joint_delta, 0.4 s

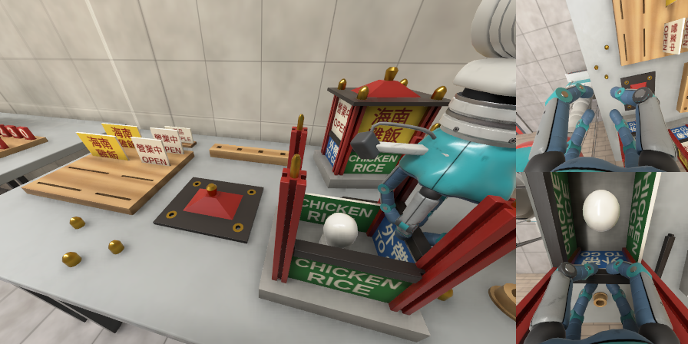R joints 91 45 -99 120 -97 67 -43, 351 -132 122, 0 -2 -100, 72 -69 1, 21, tips 0 -17 123, 17 0 122, 0 18 122, -18 0 123. L joints 84 116 -69 138 -66 87 76, 263 400 318, -1 -1 -100, 83 56 -1, 36, tips 0 25 123, 25 0 123, 0 -25 123, -25 0 123. Torso joints 418. Base. Head 15 35. Camera 162 23 308, 79 21 -57, 26 -97 0

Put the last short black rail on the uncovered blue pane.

R490493495492487495501485t500509496i489498495m498489494r513498494 L500499500499500500500499t500500500i500500500m500500500r500500500 B500500500 E500500
